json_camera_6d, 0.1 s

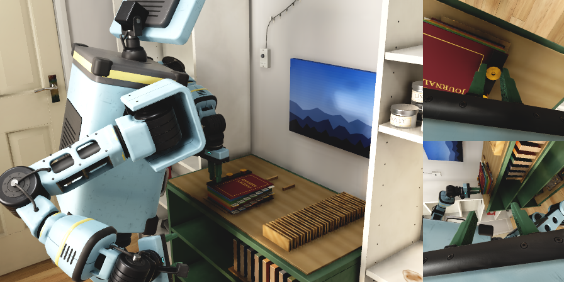R -91 269 1140, 37 -2 93, 18 98 -6, 60. L 14 136 1738, 4 94 34, -67 -23 71, 24. Base. Camera 817, -4 -94 -34
{"right": {"position": [-0.091, 0.269, 1.140], "rotation": [0.910, -0.193, -0.367, 0.185, 0.981, -0.057], "gripper": 0.060}, "left": {"position": [0.014, 0.136, 1.738], "rotation": [-0.746, 0.255, -0.615, -0.665, -0.231, 0.710], "gripper": 0.024}, "base": [0.000, 0.000, 0.000]}

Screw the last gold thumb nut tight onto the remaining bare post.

{"right": {"position": [-0.090, 0.269, 1.140], "rotation": [0.910, -0.192, -0.366, 0.184, 0.981, -0.057], "gripper": 0.060}, "left": {"position": [0.016, 0.135, 1.739], "rotation": [-0.973, 0.114, -0.202, -0.229, -0.325, 0.918], "gripper": 0.000}, "base": [0.000, 0.000, 0.000]}
